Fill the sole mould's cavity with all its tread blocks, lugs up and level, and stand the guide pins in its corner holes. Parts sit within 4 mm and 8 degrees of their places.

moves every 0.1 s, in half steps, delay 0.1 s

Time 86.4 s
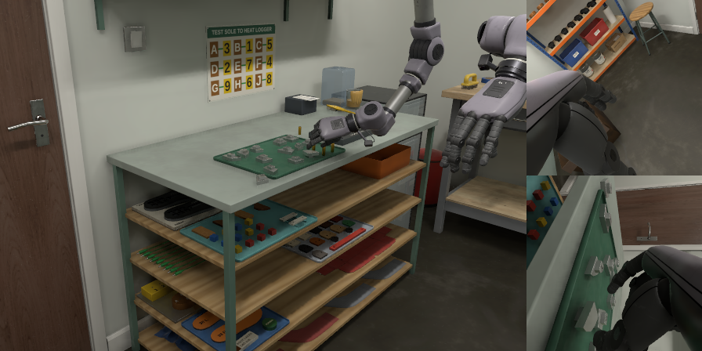C521 R542626650453564561415485450032t515514624i523578625m505544574r489540566l473538559e635548672 L587569447500600500583500555096t515512623i526395624m505394625r484394622l460398603e662536518

R492532509
R489532512
R489524515499500498500
R489516515
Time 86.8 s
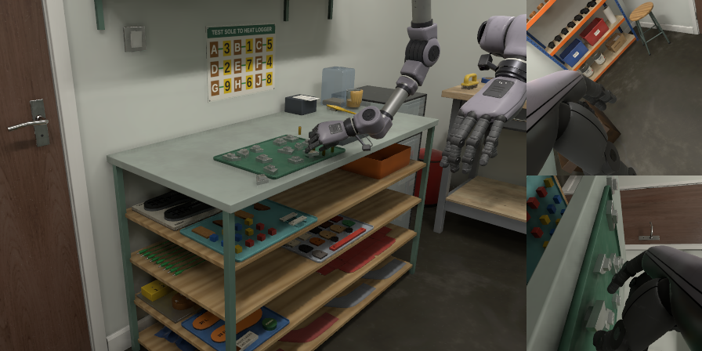C521 R541631651453564561415485450032t515514624i523578625m505544574r489540566l473538559e631549672 L587569447500600500583500555096t515512623i526395624m505394625r484394622l460398603e662536518

R490512513
R495510510
R497508505
hold
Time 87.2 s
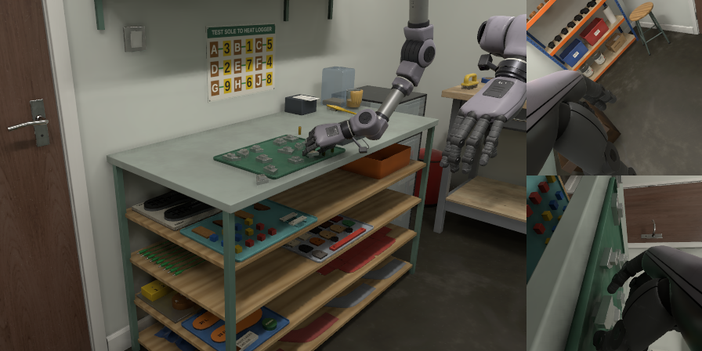C521 R539633654454565561415485450032t515514624i523578625m505544574r489540566l473538559e628549673 L587569447500600500583500555096t515512623i526395624m505394625r484394622l460398603e662536518

hold
Rt500502500i500499500
Rt500505500i500495500
hold
Rt500504500i500496500
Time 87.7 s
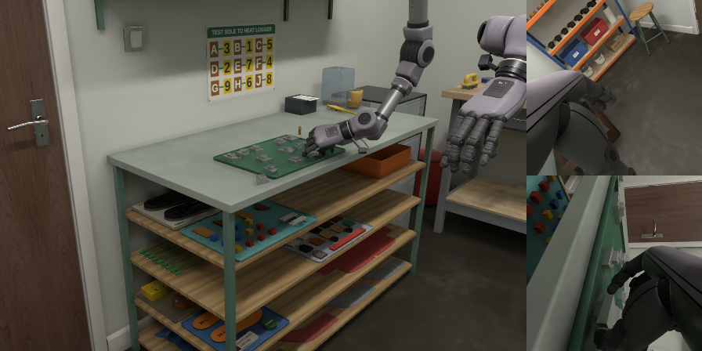C521 R539634654454565561415485450028t515517624i523575625m505544574r489540566l473538559e628549673 L587569447500600500583500555096t515512623i526395624m505394625r484394622l460398603e662536518

Rt500504500i500496500
Rt500504500i500496500
Rt500499500i500499500
Rt501504499i500496499m500500499
Rt501509498i500492498m500500497r500500497l500500498
Rt501513498i499489498
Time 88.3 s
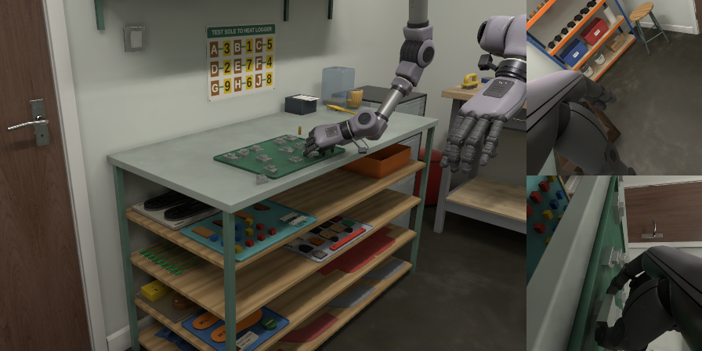C521 R539634654454565561415485450024t515519624i523572625m505544574r489540566l473538559e628549673 L587569447500600500583500555096t515512623i526395624m505394625r484394622l460398603e662536518

Ri499489498m500500497r500500497l500500497
R500498500t501512498i499488497m500500497r500500497
R500496500t502513498i499486497m500500497l500500498
R500492500m500500497r500500497l500500498
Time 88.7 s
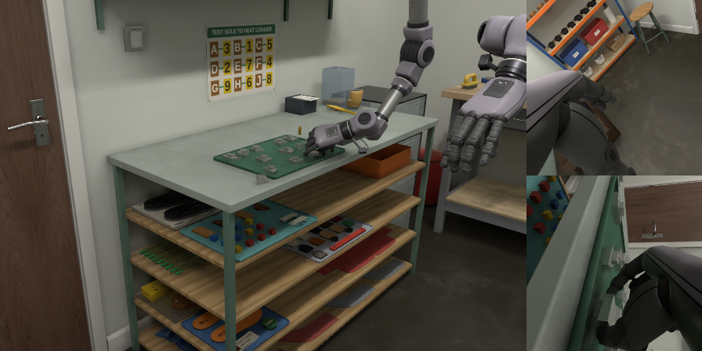C521 R539634654454565561415485450021t514521624i523571625m505544570r489540562l473538556e628549673 L587569447500600500583500555096t515512623i526395624m505394625r484394622l460398603e662536518

R500490500t502514498m500500497r500501497l500500498
R500486500t502514497m500500497l500501498
R500482500i499486496m500500497r500501497l500501498
R500474500m500500497r500501498l500501498
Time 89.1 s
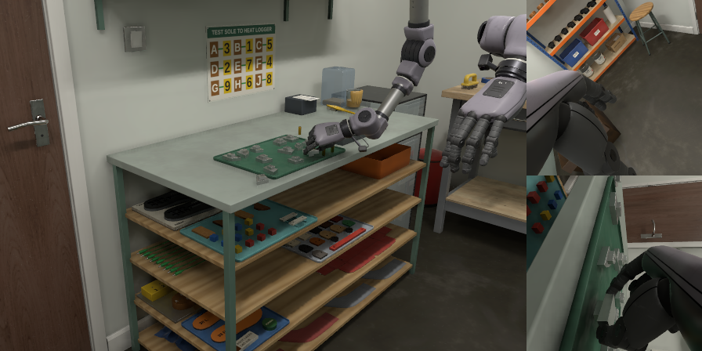C521 R539632654454565561415485450021t514521624i523570626m505544566r488541558l473538554e629549674 L587569447500600500583500555096t515512623i526395624m505394625r484394622l460398603e662536518

R500470500
R500466500
R500468500m500501499r500501499l500501499
R500478500
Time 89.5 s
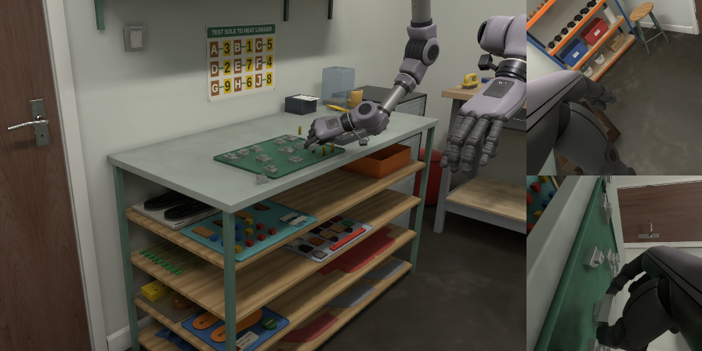C521 R539626654454565561415485450021t514521624i523570625m505544563r488542556l473539552e633548675 L587569447500600500583500555096t515512623i526395624m505394625r484394622l460398603e662536518

hold
hold
hold
hold
R492494499489504493500
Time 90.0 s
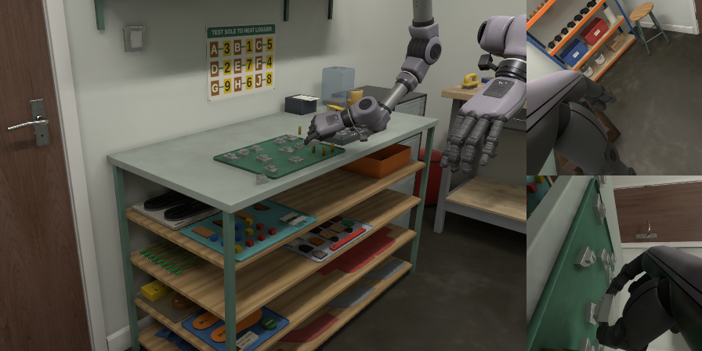C521 R539623654454565561415485450021t514521624i523570625m505545563r488543556l472540551e634547676 L587569447500600500583500555096t515512623i526395624m505394625r484394622l460398603e662536518

R484488500480508486500
R479484500473508481500
R479486500472508479500
R477488498470508481500
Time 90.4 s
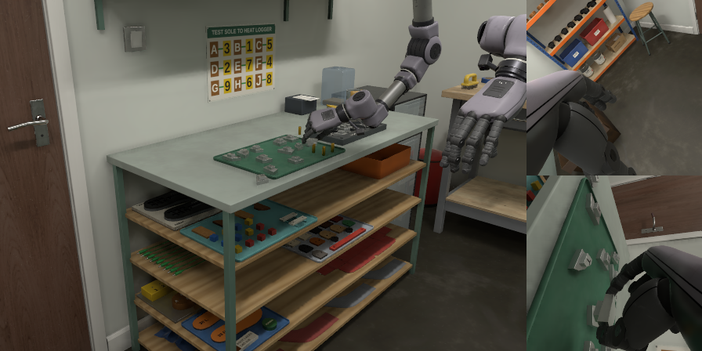C521 R536622654462575554411487455021t514521624i523570625m505545563r488543556l472540551e634547677 L587569447500600500583500555096t515512623i526395624m505394625r484394622l460398603e662536518

R476488499468510480500
R476490499466510479500
R474492501464510476500
R472494500461512475500
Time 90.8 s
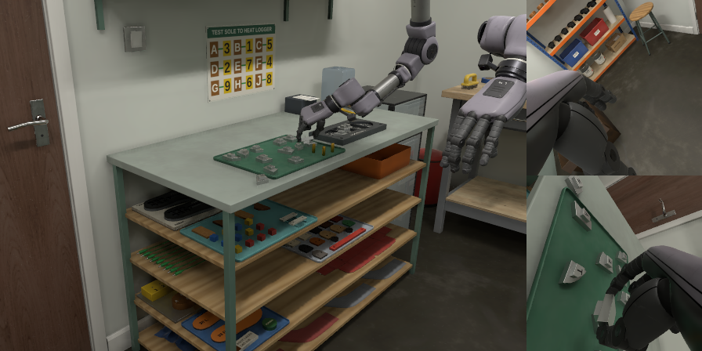C521 R532620653477590537407491464021t514521624i523570625m505545563r488543556l472540551e632547679 L587569447500600500583500555096t515512623i526395624m505394625r484394622l460398603e662536518

R472494500458512475500
R472496500455514475500
R470498502454514476500
R470502502452514478500
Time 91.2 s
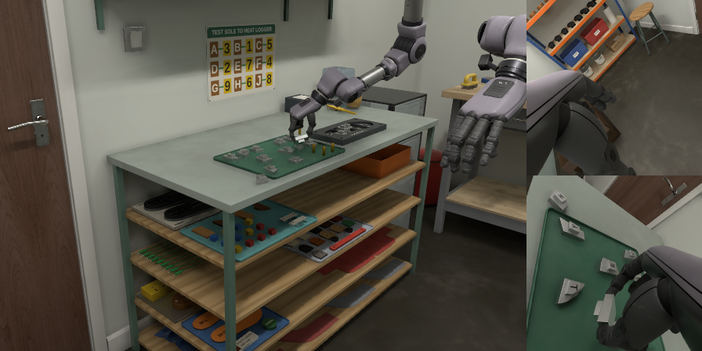C521 R527620652495599510404498473021t514521624i523570625m505545563r488543556l472540551e623547686 L587569447500600500583500555096t515512623i526395624m505394625r484394622l460398603e662536518

R472504500452512478500t504515497l500501500
R473506502453512479500
R473510502455512481500
R474512504455512483500
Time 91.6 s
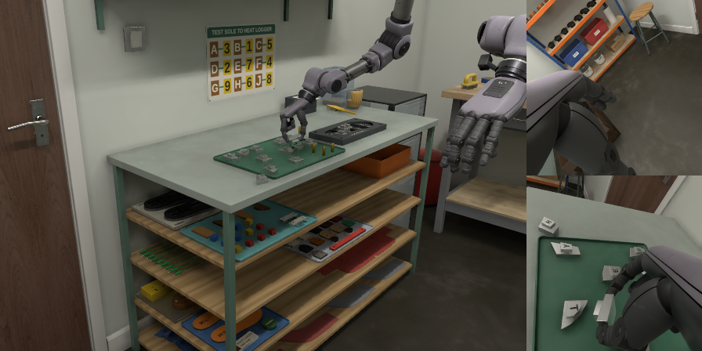C521 R522621651510597476402506481021t515521624i523570625m505545563r488543556l472540551e611543696 L587569447500600500583500555096t515512623i526395624m505394625r484394622l460398603e662536518

R476512502456512485500
R479512502459512485500
R480514501463510487500
R480514501464510489500
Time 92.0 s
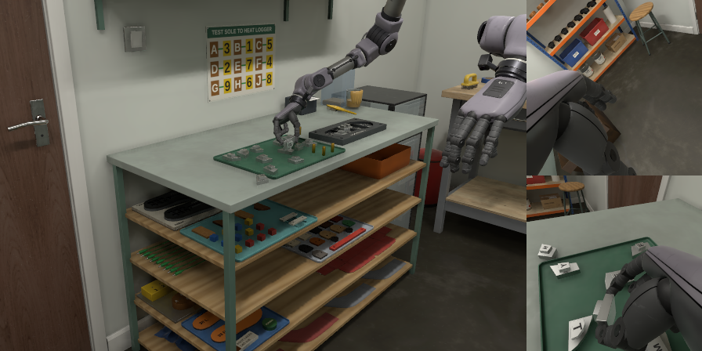C521 R517623650517583447402511486021t516521624i523570625m505545563r488543556l472541551e601540700 L587569447500600500583500555096t515512623i526395624m505394625r484394622l460398603e662536518

R481516503465510490500
R483516501468508490500
R486514499472508492500
R490506498482506494500t501515497
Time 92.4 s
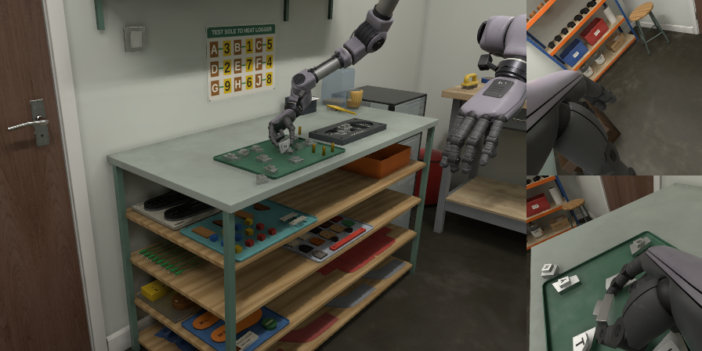C521 R513626650518567428402516490021t515521624i523570625m505545563r488543556l472541551e590538699 L587569447500600500583500555096t515512623i526395624m505394625r484394622l460398603e662536518

R497502500493502498500
hold
hold
hold
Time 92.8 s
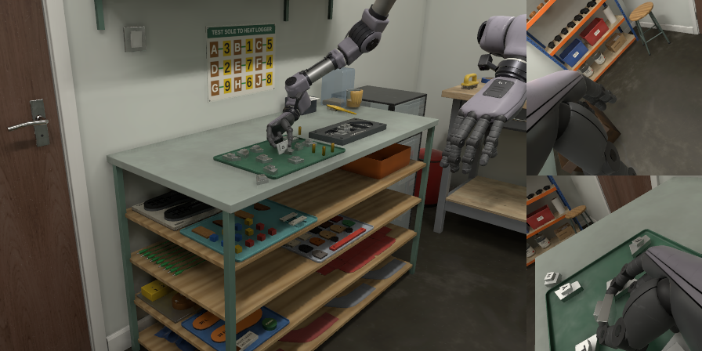C521 R512626650517560422402517491021t514521624i523570625m505545563r488543556l472541551e586538696 L587569447500600500583500555096t515512623i526395624m505394625r484394622l460398603e662536518

R500512500499500498500
R502522499
R500522497499498498500
R502518499
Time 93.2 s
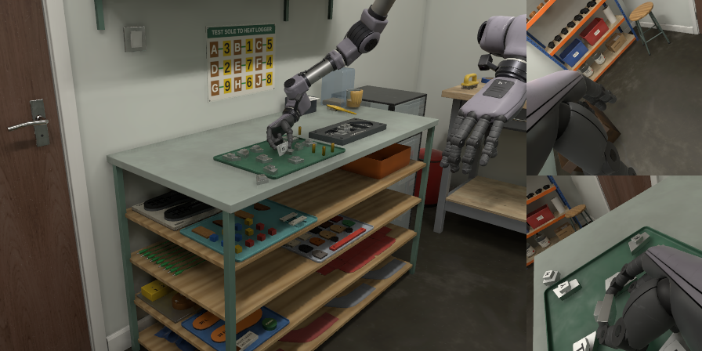C521 R512628650518560422402517491021t514521624i523570625m505545563r488543556l472541551e584539694 L587569447500600500583500555096t515512623i526395624m505394625r484394622l460398603e662536518

R498514501
R500510500
R500506506503500500500t504515497
R496504511506500500500
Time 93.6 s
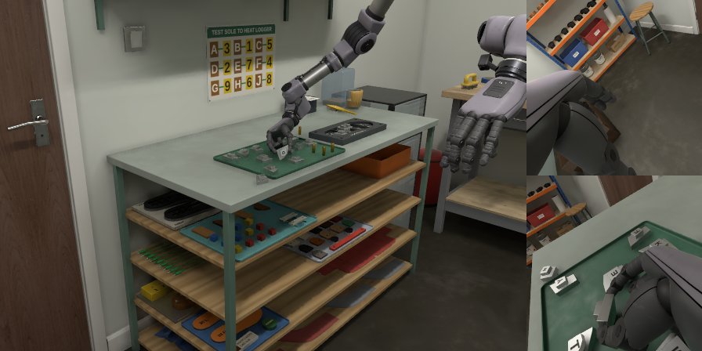C521 R512631649519560422402518490021t514522624i522569625m505545563r488543556l472541551e581539690 L587569447500600500583500555096t515512623i526395624m505394625r484394622l460398603e662536518

R497502515506500500500
R496502514506500500500
R498504513507500502500t502512498i499488497
R496504511508502504500t500506499
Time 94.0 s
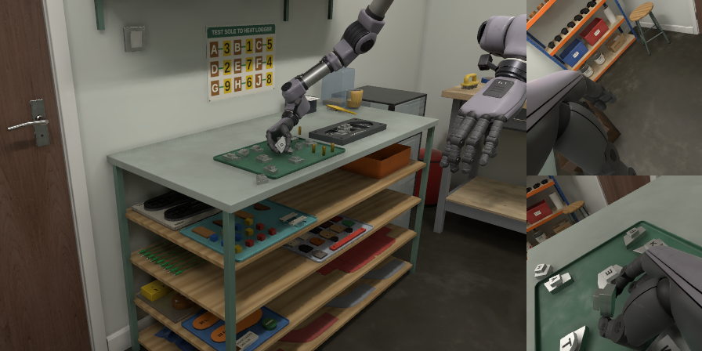C521 R512632652519562424402518490005t517532622i522559623m505545563r488543556l472541551e581539691 L587569447500600500583500555096t515512623i526395624m505394625r484394622l460398603e662536518

R498506510511500504500t499504499i500496499
R499508511513500502500t499505499i500495499
R498508507515500503500t500505499
R498508507515500503500i499496500
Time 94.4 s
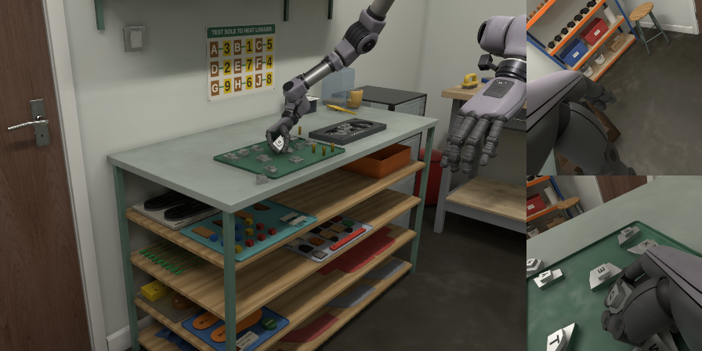C521 R511634654517568429402516492000t516537621i521555622m505545563r488543556l472541551e583539692 L587569447500600500583500555096t515512623i526395624m505394625r484394622l460398603e662536518

R500508506514500504500t501504499i500496499
R500508506514500504500t501504499i500495499
R498504501t501505499
Rt500504499i500497499
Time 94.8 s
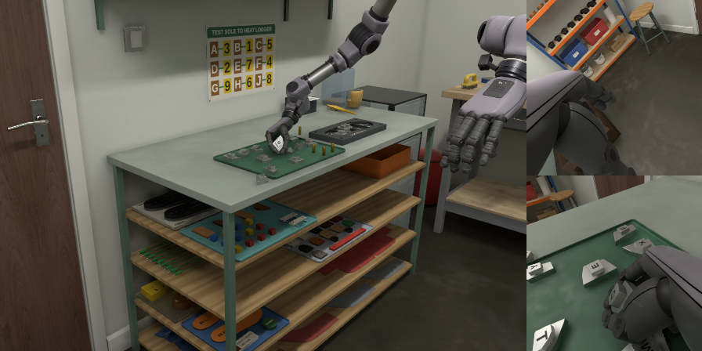C521 R511635656516575436401515493000t516539621i521552622m505545563r488543556l472541551e586540693 L587569447500600500583500555096t515512623i526395624m505394625r484394622l460398603e662536518

Rt500501500i500500499
Rt500499500i500501500
Ri500502500
Rt500498500
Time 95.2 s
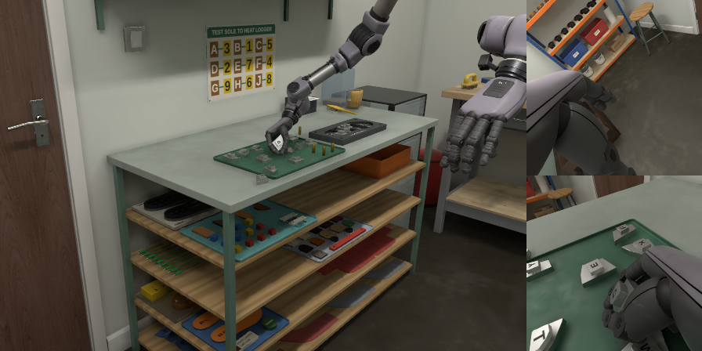C521 R511636656515576437401514493000t516539622i521552622m505545563r488543556l472541551e586540692 L587569447500600500583500555096t515512623i526395624m505394625r484394622l460398603e662536518

Rt500498500i500502500
Rt500496500i500503501
Rt500490501i501511502m500499503r500499503l500499502
Rt500482502i502519503m500499506r500499505l500499504
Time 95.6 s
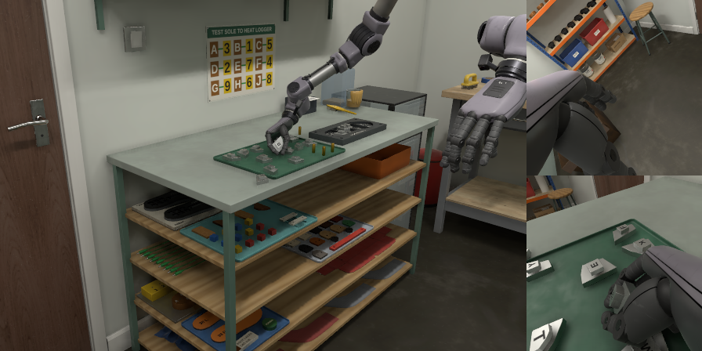C521 R511636656515576437401514493000t516536622i521555622m505545563r488543556l472541551e586540692 L587569447500600500583500555096t515512623i526395624m505394625r484394622l460398603e662536518

Rt499481502i502522502m500500507r500499505l500499504
Rt499486502i501515502m500499507r500499506l500499504
Rt499493501i500506501m500500505r500499505l500499504
Rm500500504r500499504l500499503
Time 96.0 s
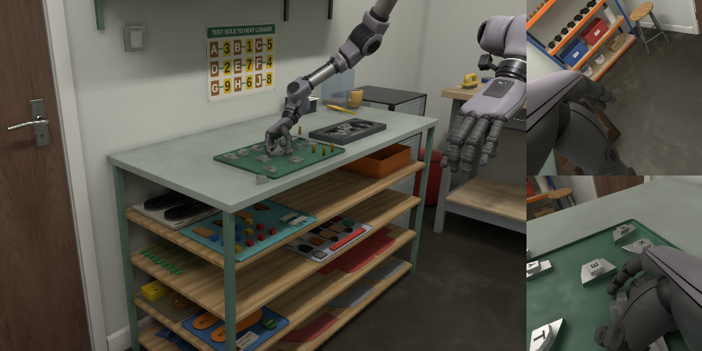C521 R511636656515576437401514493030t515516624i523578625m505544570r488541561l473539556e586540692 L587569447500600500583500555096t515512623i526395624m505394625r484394622l460398603e662536518

Rl500499502
Rl500499501
Ri500501500r500500501
hold
R500496500
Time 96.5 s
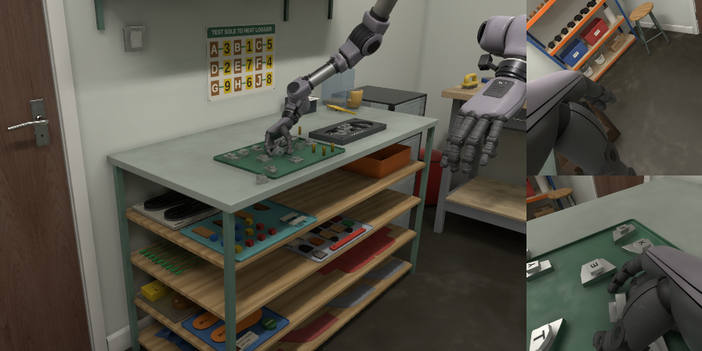C521 R511636656515576437401514493033t515513625i523579626m505544574r489540566l473538559e586540692 L587569447500600500583500555096t515512623i526395624m505394625r484394622l460398603e662536518

R500492500
R501486502
R500478500
R500468500
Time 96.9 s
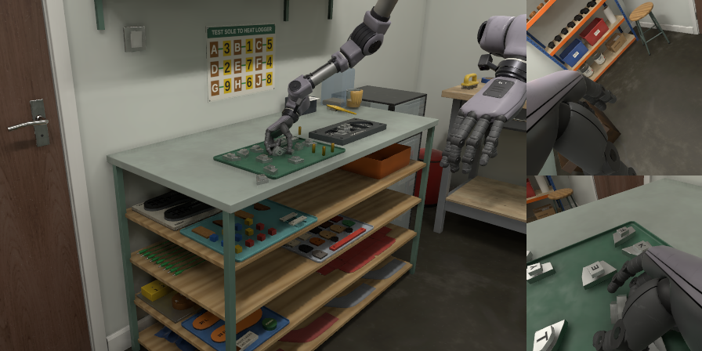C521 R511634656515576437401515493033t515513625i523579626m505544574r489540566l473538559e588540694 L587569447500600500583500555096t515512623i526395624m505394625r484394622l460398603e662536518

R500460500
R500458500
R500460500
R500474497
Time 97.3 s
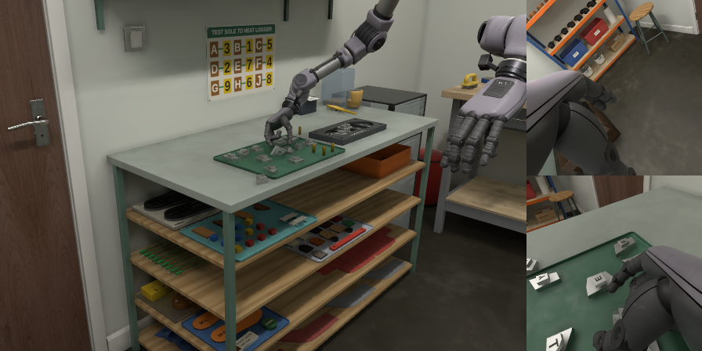C521 R511625656515577438401514493033t515514625i523579626m505544574r489540566l473538559e592538700 L587569447500600500583500555096t515512623i526395624m505394625r484394622l460398603e662536518

hold
hold
hold
R503500503507514502500t500502500i500498500
